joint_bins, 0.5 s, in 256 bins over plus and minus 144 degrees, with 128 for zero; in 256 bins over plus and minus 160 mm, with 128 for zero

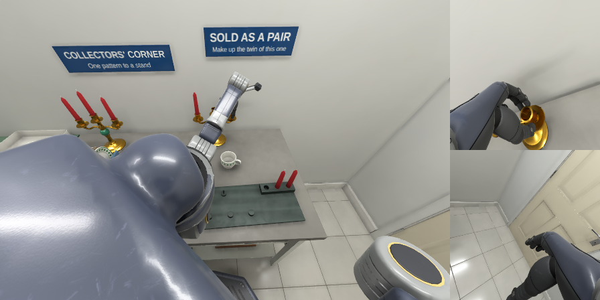R joints -26 72 86 123 -39 -103 -86, 398 -338 192, 0 0 -100, 100 0 0, 96, tips 15 -12 123, 21 106 124, 4 106 125, -13 107 122, -28 104 102. L joints 54 61 -31 58 3 -85 42, 518 642 185, 0 0 -100, -30 -95 0, 32, tips 15 -23 124, 24 -71 126, 6 -70 125, -10 -41 61, -21 -40 56. Torso joints 622. Base. Head 55 46. Camera 79 68 664, 39 57 -72, 82 -57 0

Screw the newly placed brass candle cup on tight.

128 128 128 128 128 128 128 255 128 128 128 128 128 128 128 128 128 128 128 128 128 128 128 116 140 132 100 117 119 163 86 128 128 128 128 128 128 129 128 128 128 128 130 128 128 129 128 128 128 128 128 128
